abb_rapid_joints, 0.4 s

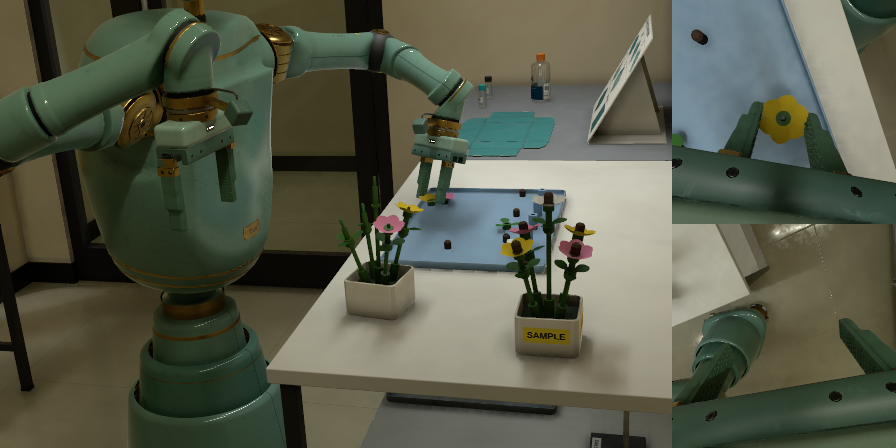R joints 161 87 -129 116 158 -141 85, 361 -440 1083, 0 0 -100, 0 -100 0, 110. L joints 79 70 -83 113 123 -89 -52, 404 290 869, -13 -30 -94, -89 46 -2, 44. Torso joints 284. Base. Camera 1047 -1427 1457, -42 84 -33, 90 42 -8
T_ROB_R: MoveAbsJ [161.4,87.0,-128.5,116.1,158.1,-141.3,85.3], vmax, fine, tool0;
T_ROB_R: g_MoveTo 110.0;
T_ROB_L: MoveAbsJ [78.6,70.2,-83.4,113.0,123.1,-89.1,-52.0], vmax, fine, tool0;
T_ROB_L: g_MoveTo 43.7;
Set_torso [284.4];
Set_base [0.0,0.0,0.0];

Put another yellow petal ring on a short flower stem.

T_ROB_R: MoveAbsJ [161.5,87.0,-128.5,116.1,158.1,-141.3,85.2], vmax, fine, tool0;
T_ROB_L: MoveAbsJ [86.0,62.0,-83.1,123.5,120.3,-90.7,-26.7], vmax, fine, tool0;
T_ROB_L: g_MoveTo 33.8;
Set_base [0.0,-0.1,0.0];
